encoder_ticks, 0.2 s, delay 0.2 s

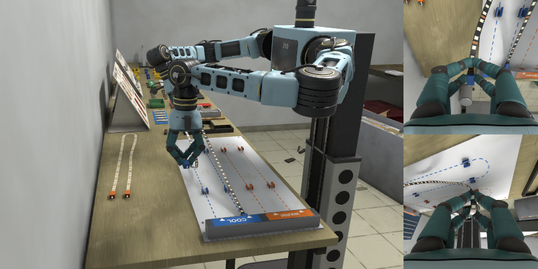R joints 73 45 -73 93 -78 105 -23, 418 -179 176, -42 14 -90, -29 -96 -1, 0, tips 19 -1 131, 19 7 133, -19 4 132, -19 -5 132. L joints 77 58 -77 101 83 -92 43, 491 271 172, 2 0 -100, -100 -1 -2, 0, tips 19 7 128, 19 -3 128, -19 -13 130, -19 13 131. Torso joints 777. Base. Camera 620 1126 542, -19 -92 -33, -98 20 1
2875,2557,1213,3109,1165,3245,1791,0,19,-1,131,19,7,133,-19,4,132,-19,-5,132,2929,2704,1169,3192,2990,999,2534,0,19,7,128,19,-3,128,-19,-13,130,-19,13,131,777,0,0,2048

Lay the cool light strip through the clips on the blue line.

2865,2649,1200,3291,1104,3245,1683,0,19,29,107,19,-39,92,-19,-38,92,-19,38,92,2860,2835,1095,3381,2941,1110,2607,0,19,-16,114,19,30,101,-19,28,99,-19,-29,99,776,0,0,2048
